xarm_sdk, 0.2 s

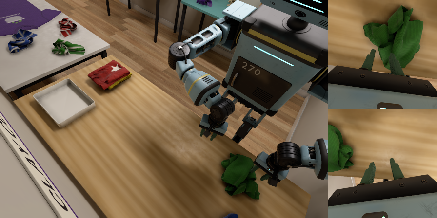R 425 -12 130, -1 0 -100, 36 -93 0, 40. L 390 258 95, 0 -1 -100, 1 -100 1, 38. Base. Camera 921 84 844, -50 -38 -78, -69 71 10
right.set_servo_cartesian([424.8, -11.8, 130.2, -180.0, 0.5, 21.1])
right.set_gripper_position(307)
left.set_servo_cartesian([389.7, 257.9, 95.4, 179.5, 0.2, 0.6])
left.set_gripper_position(293)
base.move(0.0, 0.0, 0.0)

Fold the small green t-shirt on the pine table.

right.set_servo_cartesian([424.9, -11.6, 130.1, -180.0, 0.5, 21.1])
left.set_servo_cartesian([390.9, 259.8, 81.4, 179.6, 0.3, 0.6])
